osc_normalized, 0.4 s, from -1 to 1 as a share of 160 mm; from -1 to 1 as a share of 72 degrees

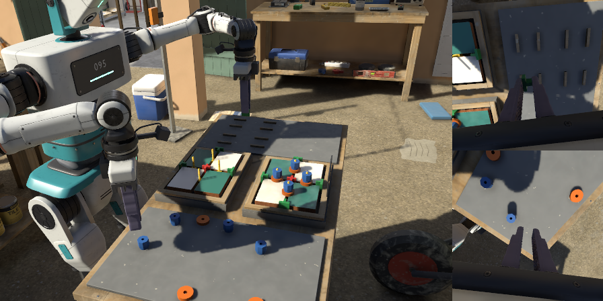R 477 -321 126, 0 0 -100, 60 -80 0, 18. L 469 299 143, 0 1 -100, -21 98 1, 18. Camera 969 -827 659, -40 78 -48, 90 44 -4

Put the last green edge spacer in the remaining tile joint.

[0.000, 0.000, 0.000, 0.000, 0.000, 0.000, 0.72, -0.012, -0.662, 0.047, -0.005, 0.001, -0.016, 1.00]
